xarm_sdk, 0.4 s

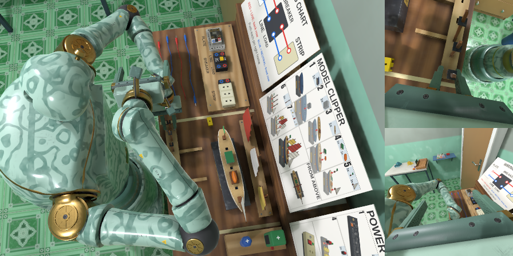R 288 96 492, 11 91 -40, 99 -7 12, 110. L 316 112 51, 0 -45 -89, -100 0 0, 28. Base. Camera 372 -375 1225, 2 37 -93, 99 -14 -3
right.set_servo_cartesian([288.3, 96.5, 492.1, 163.7, -65.4, 101.1])
right.set_gripper_position(850)
left.set_servo_cartesian([315.9, 112.1, 51.4, -180.0, -27.0, -90.0])
left.set_gripper_position(215)
base.move(0.0, 0.0, 0.0)

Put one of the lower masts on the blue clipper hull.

right.set_servo_cartesian([288.5, 96.3, 492.1, 163.7, -65.4, 101.1])
left.set_servo_cartesian([316.0, 111.9, 53.6, -180.0, -27.0, -90.0])
left.set_gripper_position(0)
base.move(0.1, -0.2, 0.0)
